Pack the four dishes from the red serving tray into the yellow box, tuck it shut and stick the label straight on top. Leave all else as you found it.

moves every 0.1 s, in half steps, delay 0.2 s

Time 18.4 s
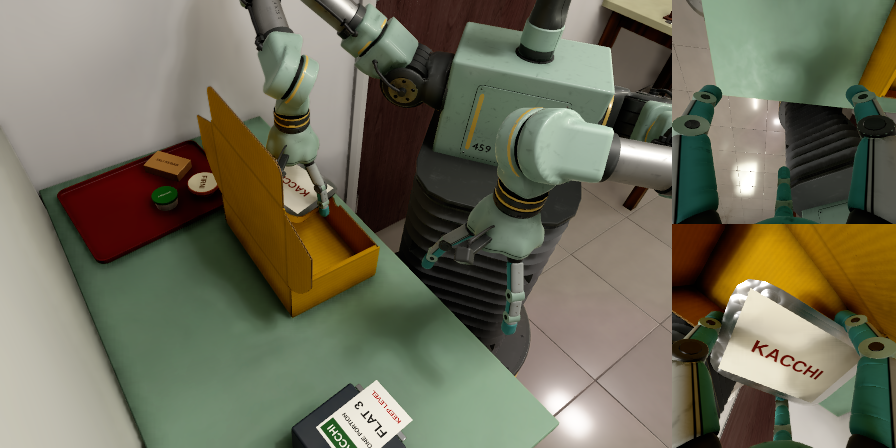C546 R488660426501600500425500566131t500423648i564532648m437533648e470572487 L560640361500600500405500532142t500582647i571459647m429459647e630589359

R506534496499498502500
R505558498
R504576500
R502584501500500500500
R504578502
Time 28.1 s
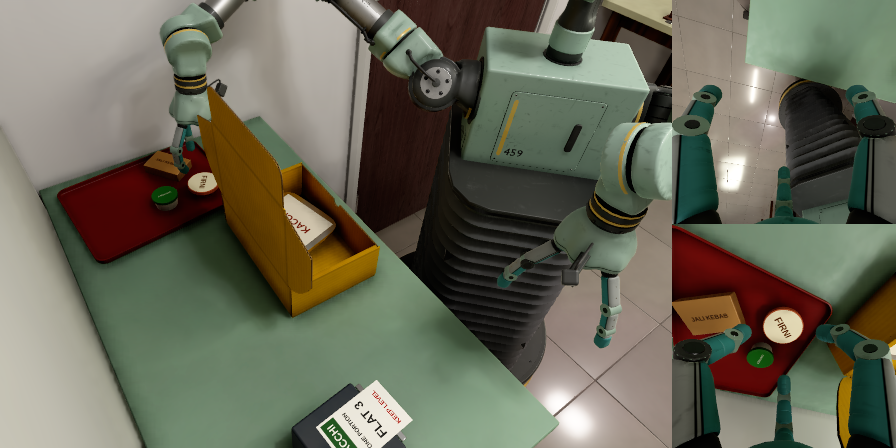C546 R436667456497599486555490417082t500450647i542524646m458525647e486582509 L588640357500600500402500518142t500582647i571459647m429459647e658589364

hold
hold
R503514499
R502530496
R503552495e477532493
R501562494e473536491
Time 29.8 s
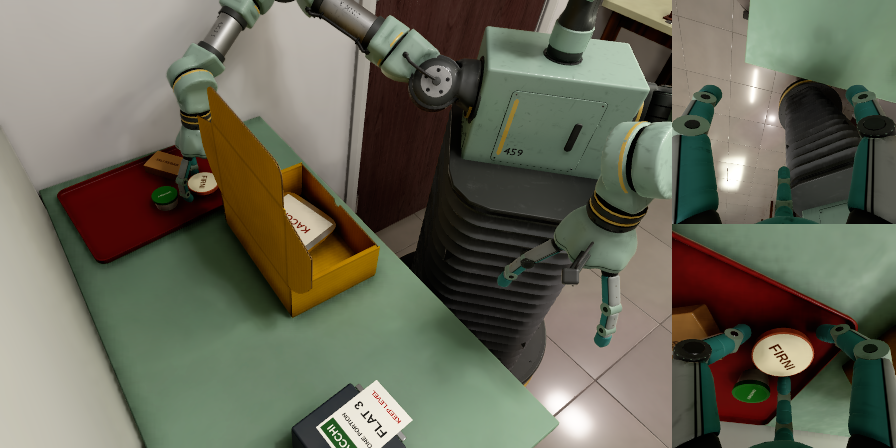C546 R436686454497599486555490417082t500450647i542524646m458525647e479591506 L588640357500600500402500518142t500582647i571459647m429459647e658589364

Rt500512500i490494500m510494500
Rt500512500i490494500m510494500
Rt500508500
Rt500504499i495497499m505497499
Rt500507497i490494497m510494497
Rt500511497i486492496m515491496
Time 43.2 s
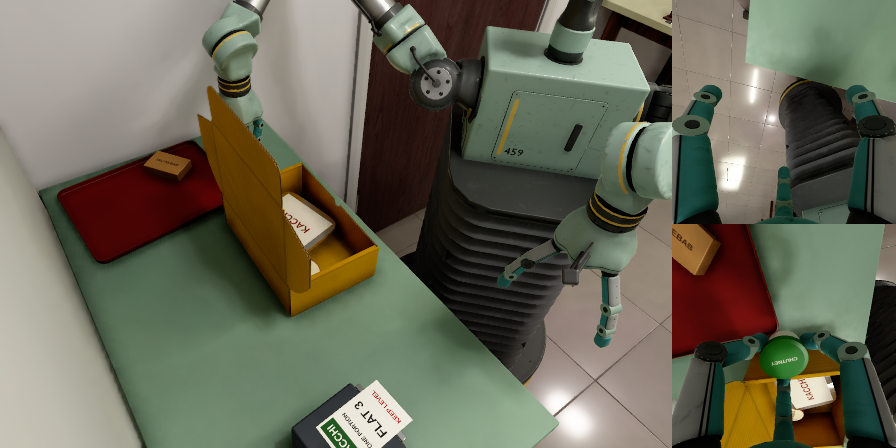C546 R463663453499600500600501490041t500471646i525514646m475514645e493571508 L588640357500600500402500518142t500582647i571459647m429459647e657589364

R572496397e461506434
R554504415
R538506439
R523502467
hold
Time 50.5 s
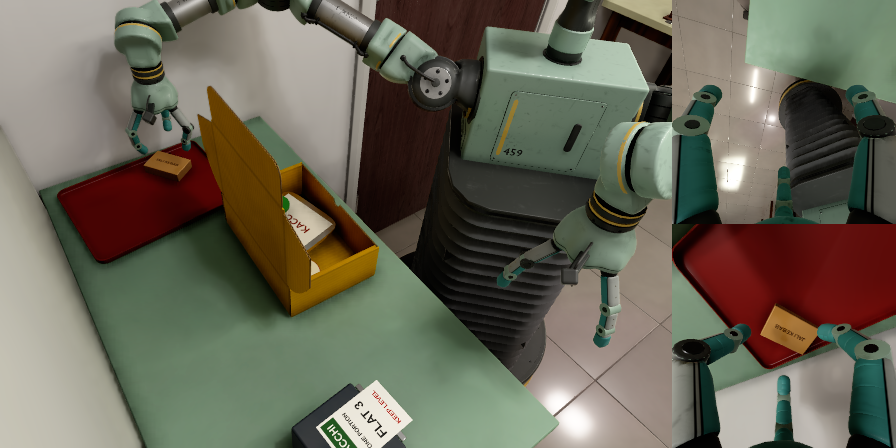C546 R414668471500600499406500534084t500450647i544525647m456525647e476593502 L588640357500600500402500518142t500582647i571459647m429459647e658589364

hold
hold
R502512501
R504530502499498502500e491524505
R504552502
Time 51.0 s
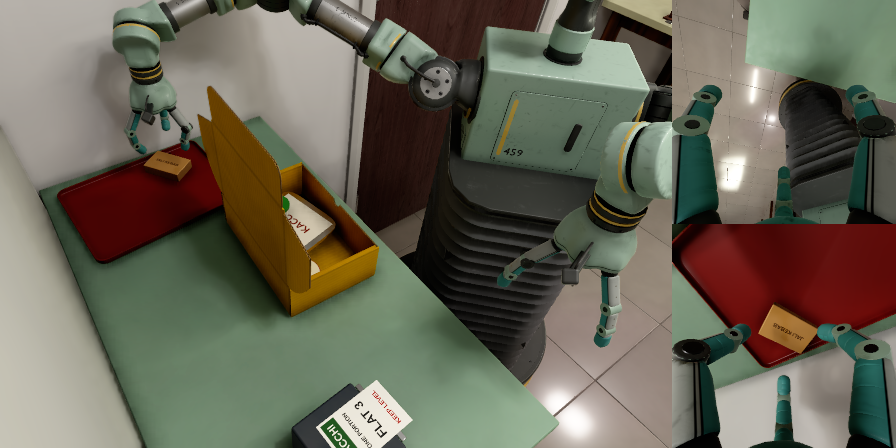C546 R414669471500600500406500534084t500450647i544525647m456525647e476593501 L588640357500600500402500518142t500582647i571459647m429459647e658589364

R504564502
R504566502
R502560501
R502548501
R502536501
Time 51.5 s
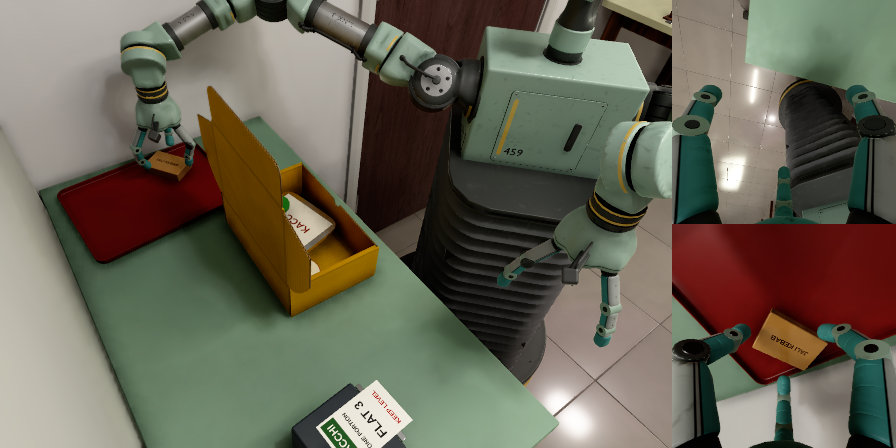C546 R414682471500600500406500533084t500450647i544525647m456525647e474600502 L588640357500600500402500518142t500582647i571459647m429459647e658589364

R504522502
hold
hold
hold
hold
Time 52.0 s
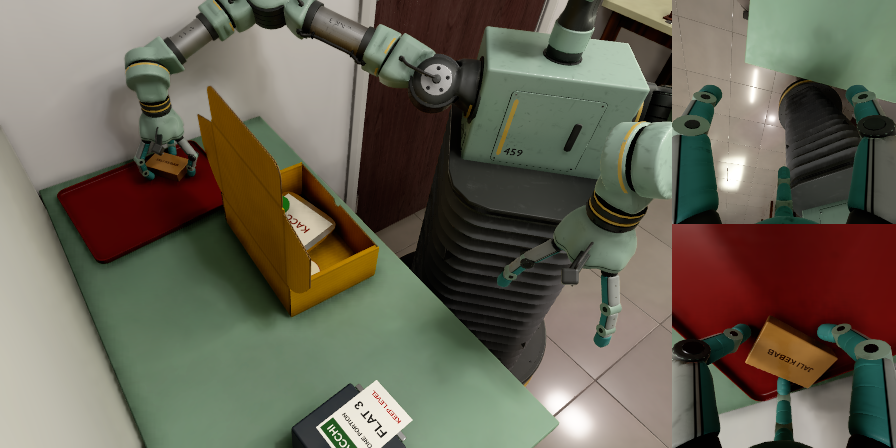C546 R414687471500600500406500533084t500450647i544525647m456525647e473602502 L588640357500600500402500518142t500582647i571459647m429459647e658589364

Rt500509500i493496500m507496500
Rt500512500i490494500m510494500
Rt500512500i490494500m510494500
Rt500510500i490494500m510494500
Rt500501499i497498499m503499499
Rt500505498i492496497m509496497
Rt500509497i487493496m514493495
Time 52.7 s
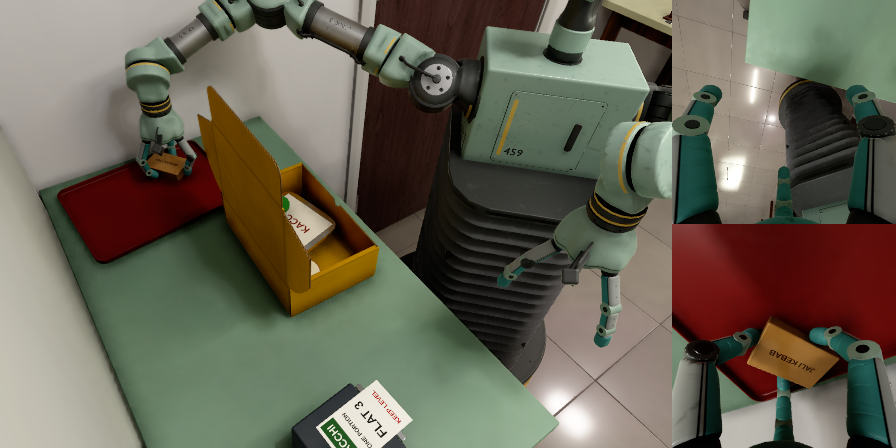C546 R414687471500600500406500533064t500461647i535520647m464520647e473602502 L588640357500600500402500518142t500582647i571459647m429459647e658589364

hold
R502484501
R502464501t500508498i487494497m512494497
R508438502500502500500
R519414502500508500500
R543408503500524500500
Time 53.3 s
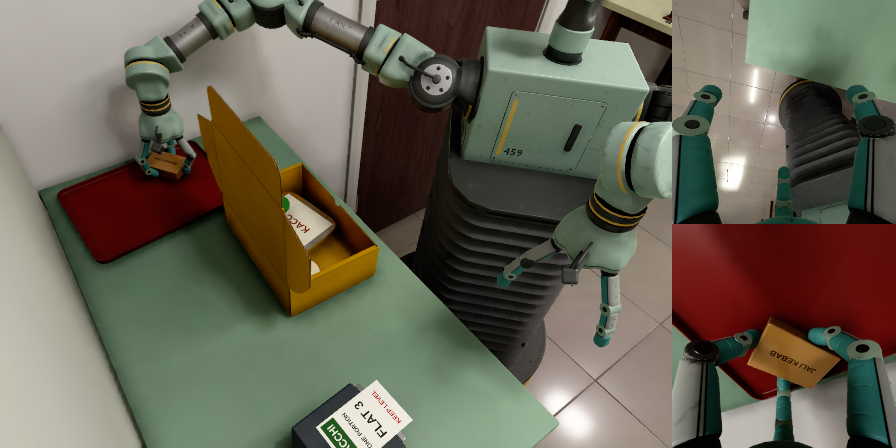C546 R414684471500600500406500533062t500462646i535519646m466519646e474600502 L588640357500600500402500518142t500582647i571459647m429459647e658589364

R571418501500546500500e544440537
R591438500500564500500
R598458499498574499500
R596470500498578499500
R593478500498582499500i486495497
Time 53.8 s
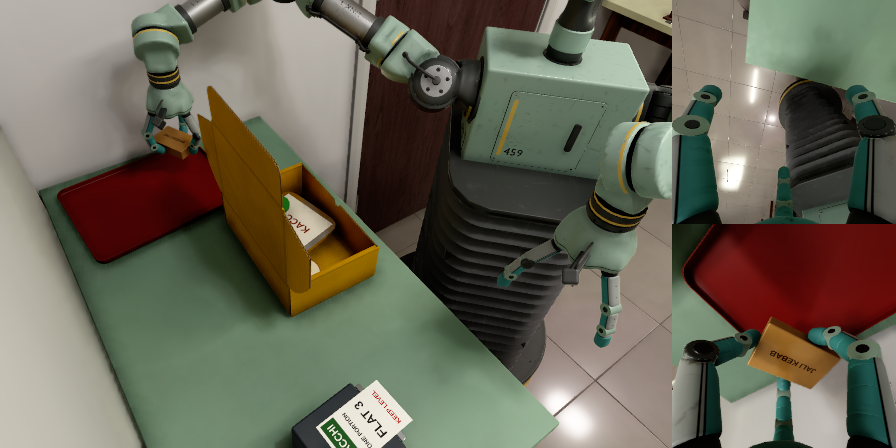C546 R426668471499600500418499558062t500462646i535519646m466519646e483587510 L588640357500600500402500518142t500582647i571459647m429459647e658589364

R589482499500582500500
R589482496500582500500
R587484491498582499500e536474522
R587484486498582499500e532476520
R587484480498582499500e529478514
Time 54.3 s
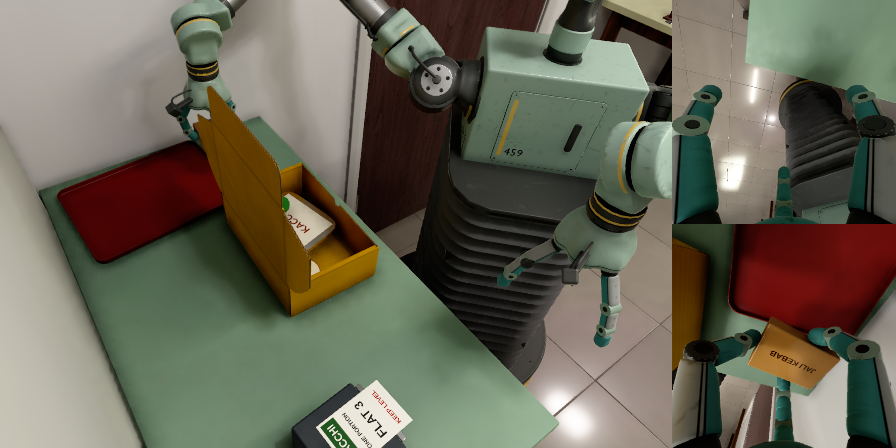C546 R445664470499600500464499593062t500462646i535520646m465519646e493579517 L588640357500600500402500518142t500582647i571459647m429459647e658589364

R589484472500580500500
R591486455500580500500
R592486438499580497500
R591488417498580499500
R589490399498578499500
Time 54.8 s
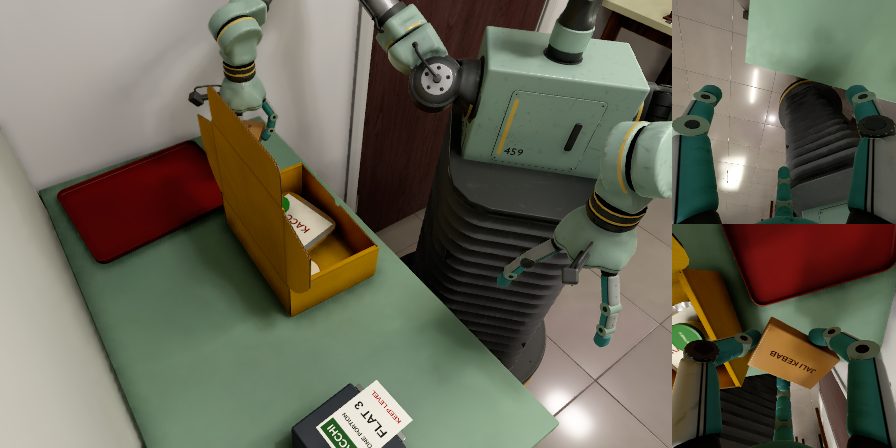C546 R463662464499600500523500597062t500462646i534520646m465519646e498574518 L588640357500600500402500518142t500582647i571459647m429459647e658589364

R584494381500574500500
R580498370498570499500
R575502367498560499500
R570504369498550499500
R559506386499536497500
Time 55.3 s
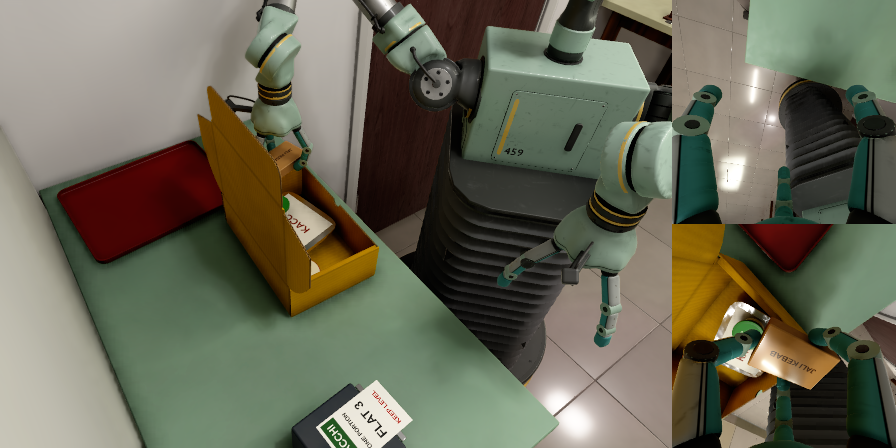C546 R481661440499600501570500572062t500462646i534520646m465519646e489571500 L588640357500600500402500518142t500582647i571459647m429459647e657589364

R545504411497524496500m513495497
R530502441496514498500
R517498470
hold
hold
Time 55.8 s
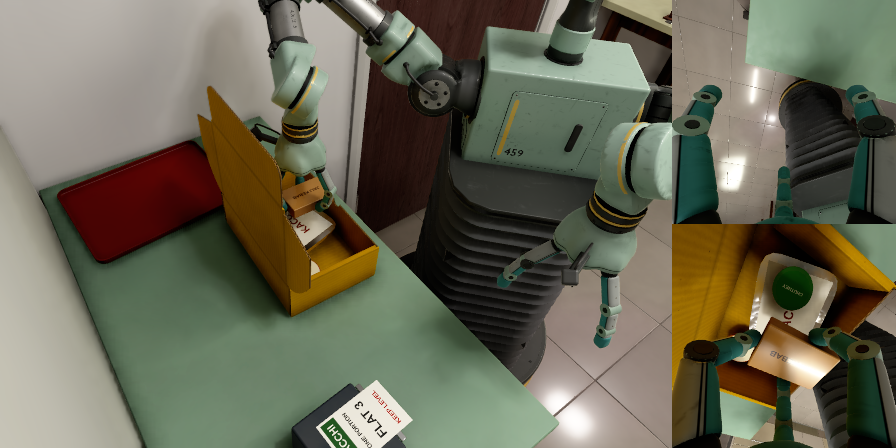C546 R492662420500600501583500555062t500463646i534520646m465519646e482573483 L588641357500600500402500518142t500582647i571459647m429459647e657589364

hold
hold
hold
R499512502500502500500
R497530501500504500500
R497552501
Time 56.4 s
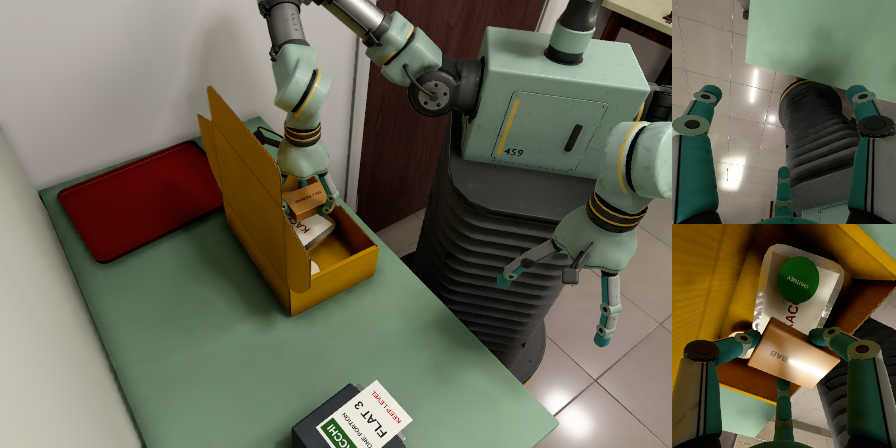C546 R492662419500600500584500555062t500463646i534520646m466519646e481573482 L588640357500600500402500518142t500582647i571459647m429459647e658589364

R499562502
R499558502
R502546501
R504534502
R504528502i486496497m514495497
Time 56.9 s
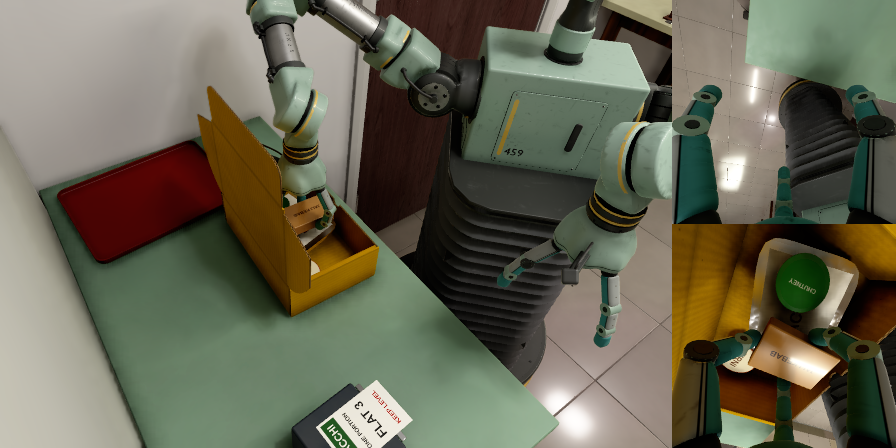C546 R491674419500600500585500553062t500463646i534520646m466519646e476579478 L588640357500600500402500518142t500582647i571459647m429459647e658589364

hold
R501506503
hold
hold
hold
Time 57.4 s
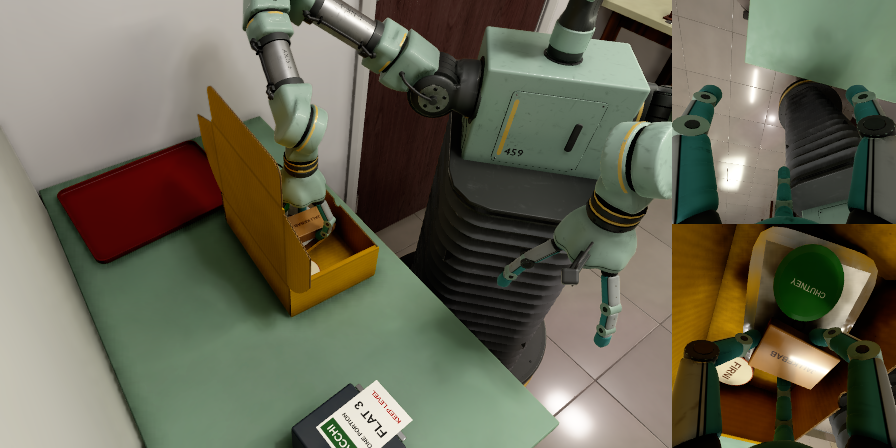C546 R491679419500600500585500553062t500463646i534521646m465520646e475582476 L588640357500600500402500518142t500582647i571459647m429459647e658589364

Rt500503500i493497499m507498499
Rt500499500i499500500m501500500
Rt500498500i501501500m499501500
Rt500497500i502501500m498501500
Rt500497500i503502500m497502500
Rt500494500i505503500m496503500
Ri504502500
Rt500496501i502501500m498501500
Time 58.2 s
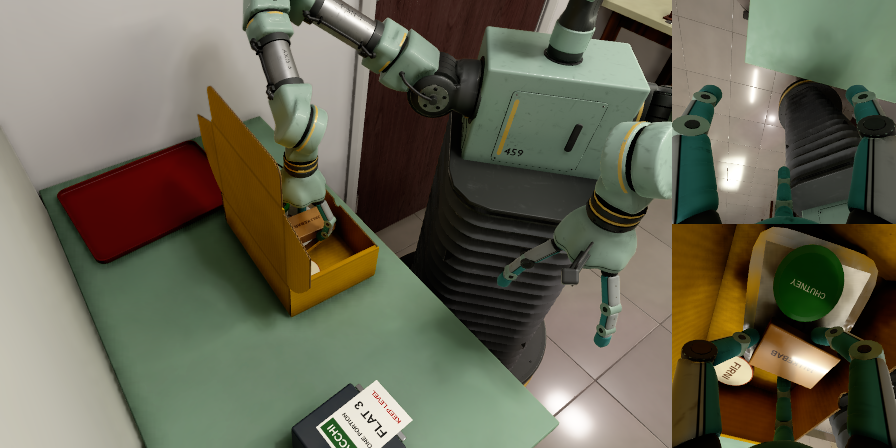C546 R491679419500600500585500553069t500459646i537522646m462522647e475582477 L588640357500600500402500518142t500582647i571459647m429459647e658589364

Rt500498501
hold
R502488501t500499500
R502470501
R502444501
R503416504
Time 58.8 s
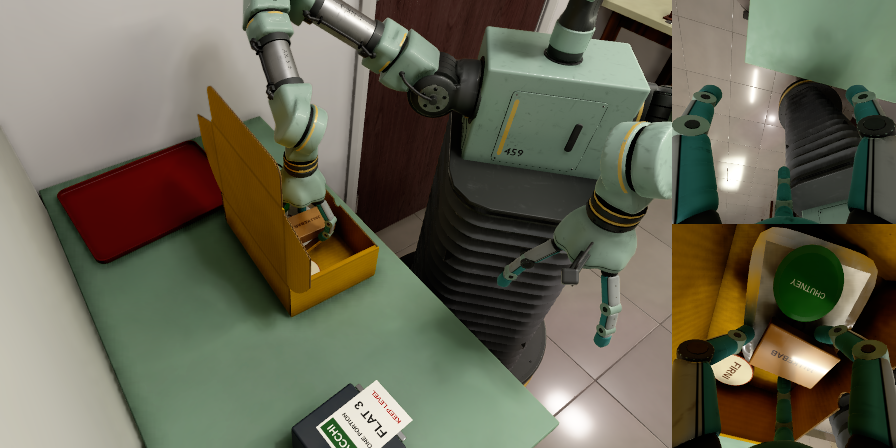C546 R491678419500600500585500553077t500454647i540524646m460523647e475581477 L588640357500600500402500518142t500582647i571459647m429459647e658589364

R504408502
R504418502
R504442502
hold
hold
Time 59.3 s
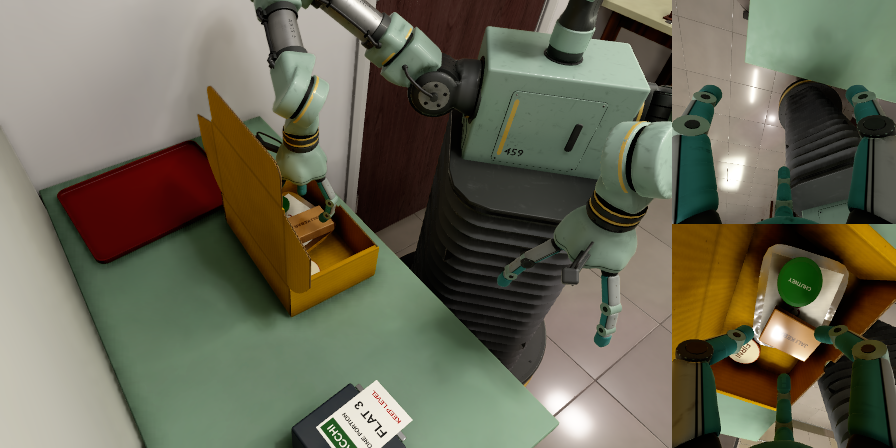C546 R491662419500600500585500553077t500453647i540524646m460523647e482573483 L588640357500600500402500518142t500582647i571459647m429459647e658589364

hold
hold
hold
Le498484508
Le498464517
R501496503 Le497450525
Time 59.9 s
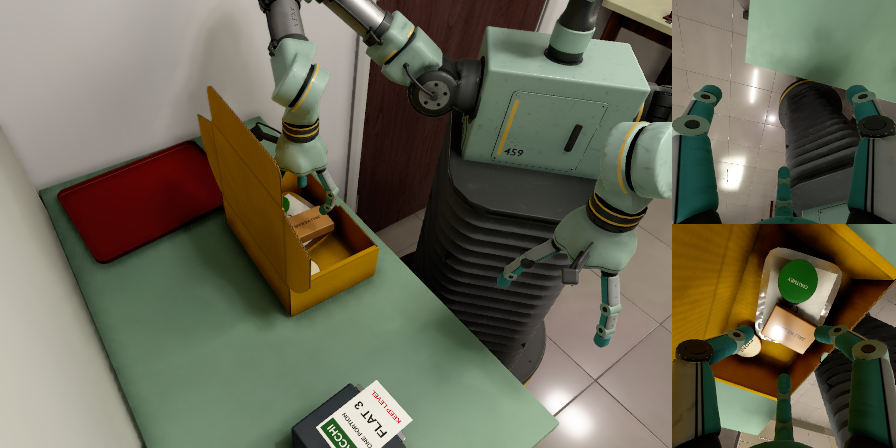C546 R491660419500600500585500553077t500453647i540524646m460523647e482572483 L588641357500600500402500518142t500582647i571459647m429459647e658589365

Le495446529
Le492446531
Le491458527
hold
hold
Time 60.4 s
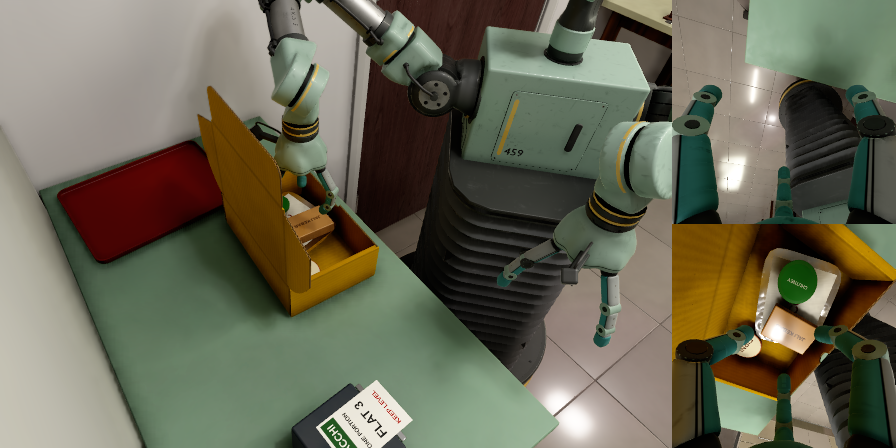C546 R491660419500600500585500553077t500453647i540524646m460523647e482572483 L588640357500600500402500518142t500582647i571459647m429459647e657578371

hold
hold
B501501498
B503503491
B508507479
B513512465
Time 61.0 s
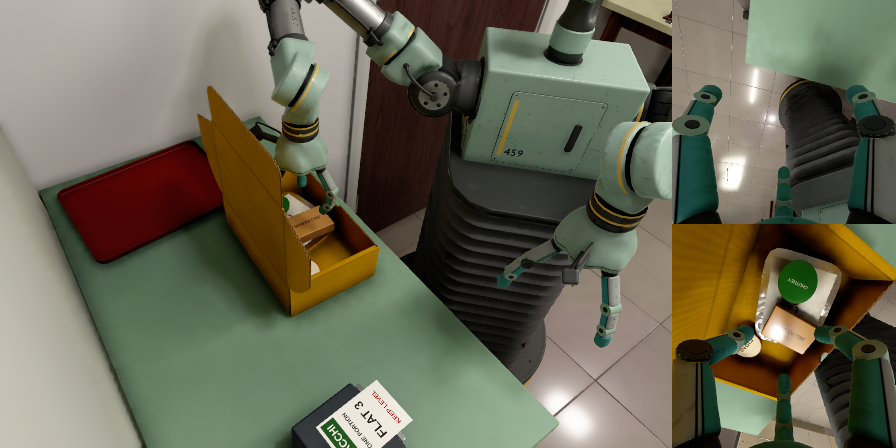C546 R491660419500600500585500553077t500453647i540524646m460523647e483572484 L588640357500600500402500518142t500582647i571459647m429459647e656577370

B519516452
B523519442
B526521434
B528523428
B529524425
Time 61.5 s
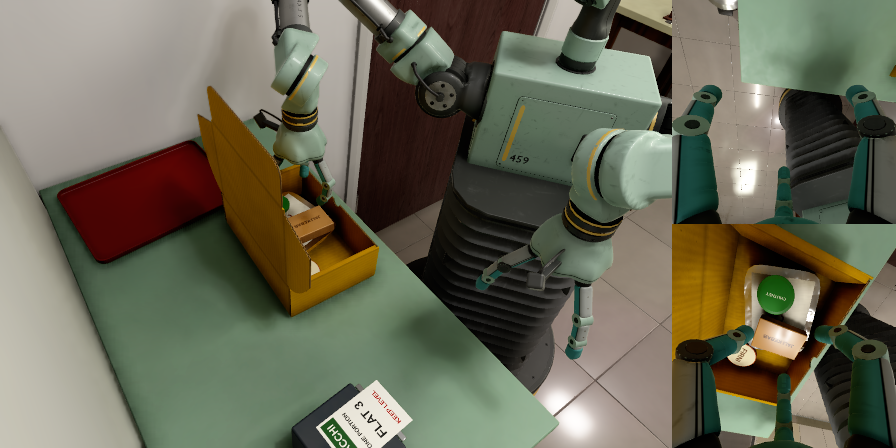C546 R491660429500600500592500538077t500453647i540524646m460523647e494572495 L575640351500600500406500534142t500582647i571459647m429459647e644577351

B529524425
B528523427
B527522432
B524520439
B520517449
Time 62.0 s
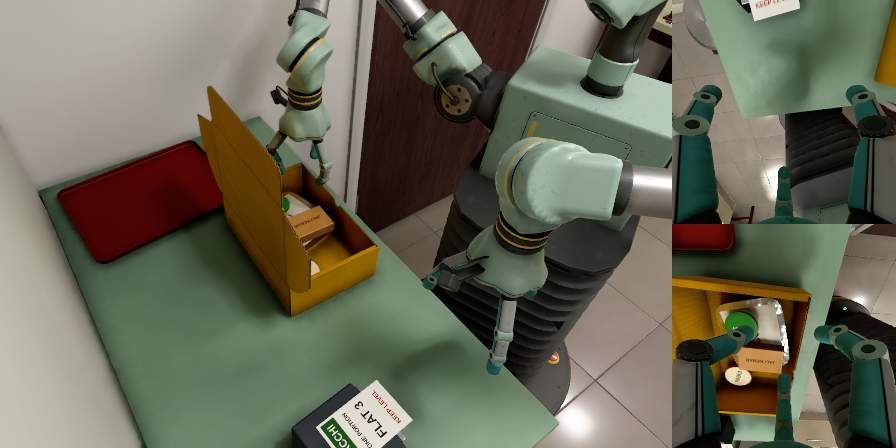C546 R493660445500600500599500512077t500453647i540524646m460523647e514572507 L553640347500600500419500559142t500582647i571459647m429459647e619577329

B515513460
B510509473
B504504487
hold
hold
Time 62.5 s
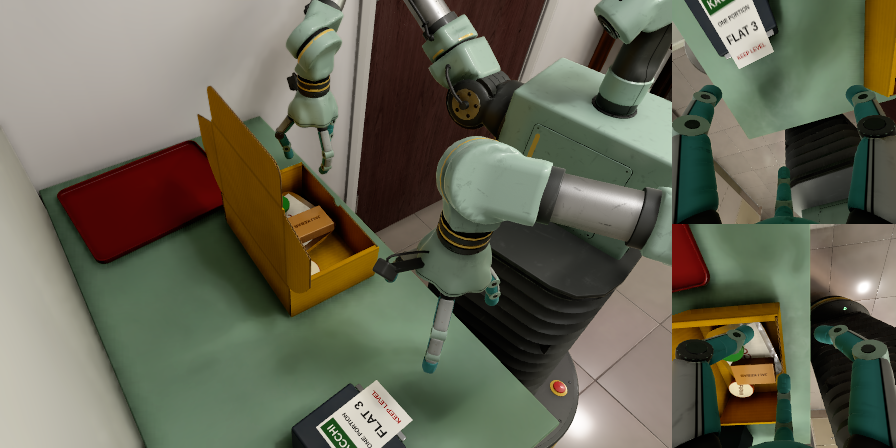C546 R496660453500600500600500496077t500453647i540524646m460523647e525572511 L540640347500600500429500570142t500582647i571459647m429459647e605576320

hold
hold
hold
L503496499
R504496502
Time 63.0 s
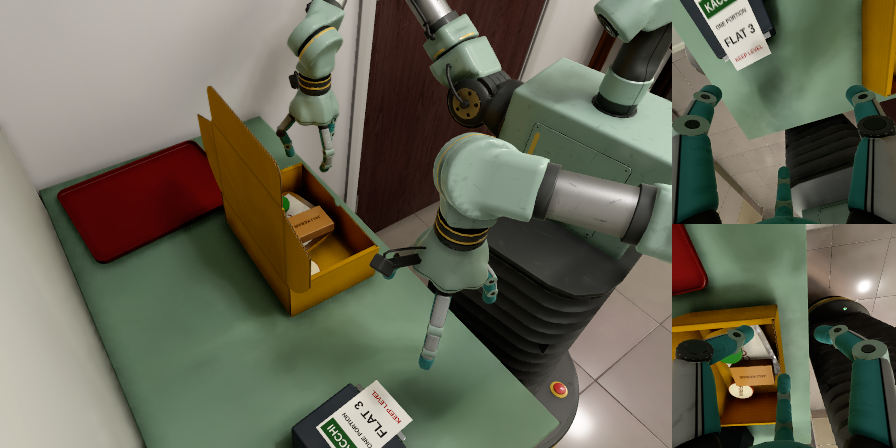C546 R496660453500600500600500496077t500453647i540524646m460523647e525572511 L540640347500600500429500570142t500582647i571459647m429459647e606577321

Re503508499 Le499506506
Re507512499 Le498510508
Re510516498 Le500516509
R503494499e512518497 Le501516512
Re515520496 Le502518514
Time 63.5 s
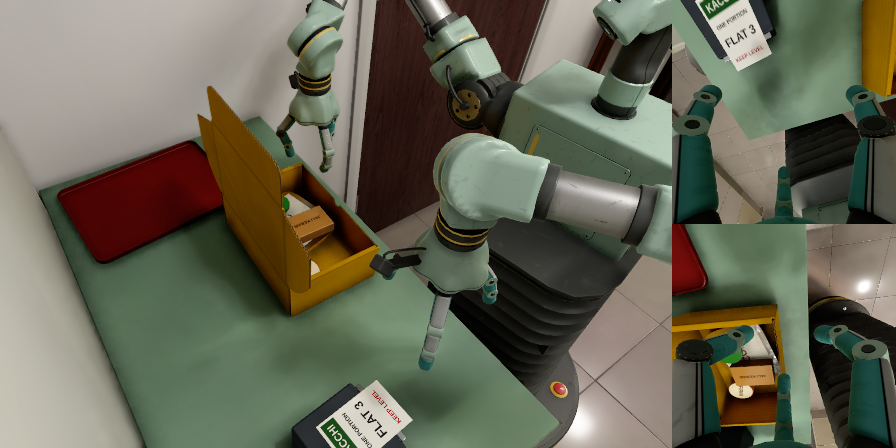C546 R496660453500600500600500496077t500453647i540524646m460523647e526574511 L540640347500600500429500570142t500582647i571459647m429459647e606578321

Re517524497 Le503522517
Re518526495 Le503524517
Re518528495 Le502526519
Re520530494 Le501528521
Re521532493 Le502530523
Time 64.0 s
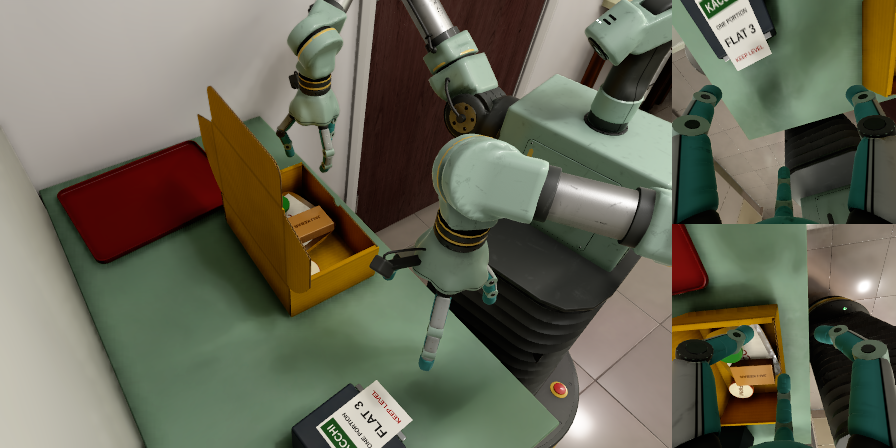C546 R496660453500600500600500496077t500453647i540524646m460523647e530578511 L540640347500600500429500570142t500582647i571459647m429459647e607582324

Re521534493 Le501530525
Re520534490 Le501530525
Re520534490 Le500530527
Re519534489 Le500532527
Re519534489 Le498532528
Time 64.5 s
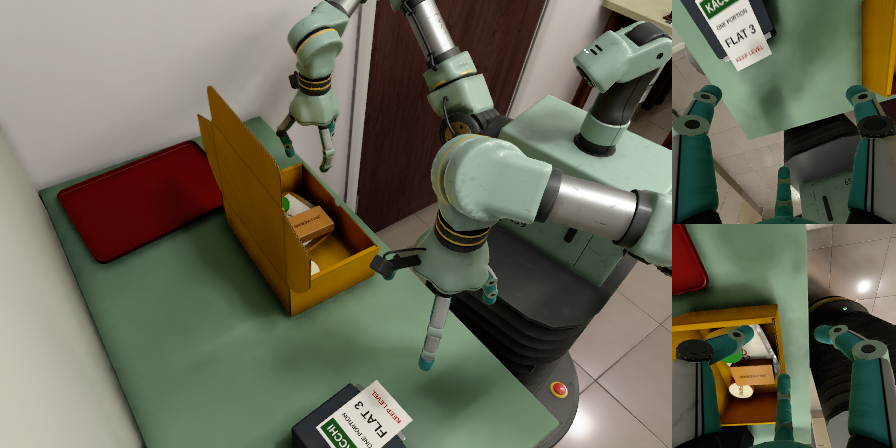C546 R496660453500600500600500496077t500453647i540524646m460523647e535585510 L540640347500600500429500570142t500582647i571459647m429459647e608588329

Re517534488 Le498534528
Re518534486 Le497534530
Re518534486 Le496534531
Re516530485 Le495532529
R502498501e511526487 Le494528526
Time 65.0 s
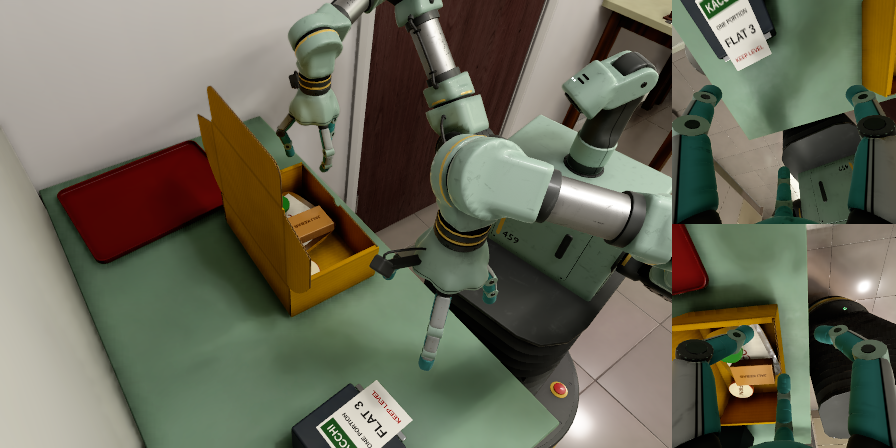C546 R496660453500600500600500496077t500453647i540524646m460523647e540593508 L540640347500600500429500570142t500582647i571459647m429459647e609595335

Re508522488 Le494524522
Re504518491 Le494520517
Re504514491 L504500502e493516514
Le495512511
hold
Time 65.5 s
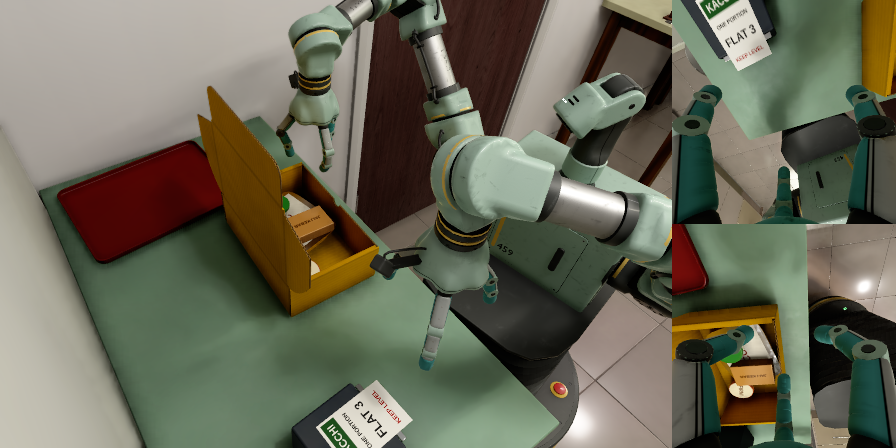C546 R496660453500600500600500496077t500453647i540524646m460523647e543597506 L540640347500600500429500570142t500582647i571459647m429459647e608599340

hold
hold
Rt500501500i500499500m501500500 L501500498t500499500i499500500m501500500
R491494505500498500500t500509500i492495500m508495500e484512506 L496500498t500491500i492505500m508505500
R475488510499494502500t500512500i490494500m510494500e470524512 L492502498t500488500i490506500m510506500
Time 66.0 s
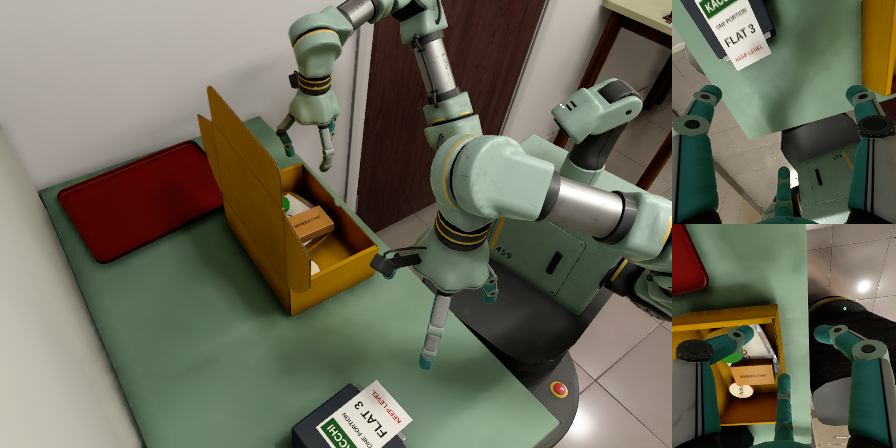C546 R496660453500600500600500496077t500453647i540524646m460523647e543598506 L540640347500600500429500570142t500582647i571459647m429459647e608600340

R450478520496482505500t500512500i490494500m510494500e455540520 L483502498500498504500t500489500i490506500m510506500
R429470528492470507500t500512500i490494500m511494500e454540518 L476504499503496508500t500492500i491505500m509505500
R411462537489452510500t500502500i498499500m502499500 L468504498506492512500t500494500i490506500m510506500
R400458541485438513500t500506498i493496498m507496498 L461506497507490517500t500495500i490506500m510506500
R400456543485430517500t500504500i497498500m503498500 L453508495509486522500t500495500i490505500m510505500
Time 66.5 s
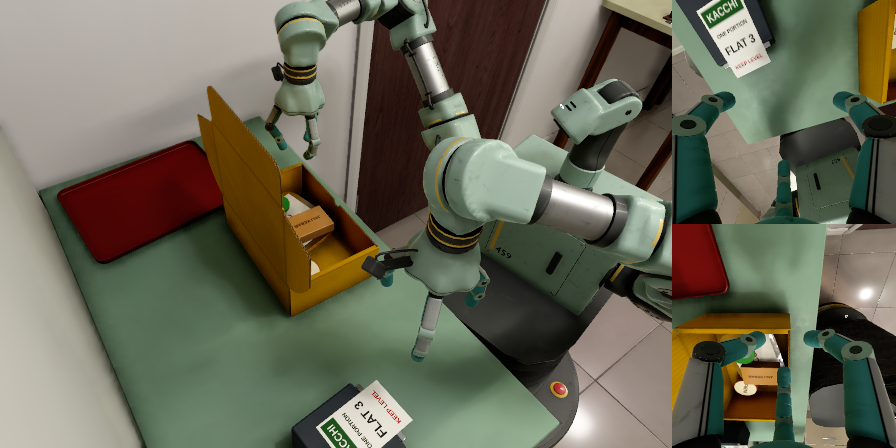C546 R484655457497600495599503512046t500470647i528516647m473516647e536605509 L536641347497600501428497569114t500566647i556468647m444468647e605602340

R403460540485426522500i496498500m504498500 L446508496511482528500t500493500i490506500m510506500
R408462538488424525500t500502501i497499501m502499501 L444510497514480531500t500492500i490506500m510506500
R412462535487424527500t500505498i493496498m507496498 L442508496517480533500t500492500i490506500m510506500
R414462532488424530500t500501500i499499500m501499500 L443508499519480534500t500492500i490506500m510506500
R415464528489426532500 L441510503519480534500t500491500i490506500m510506500
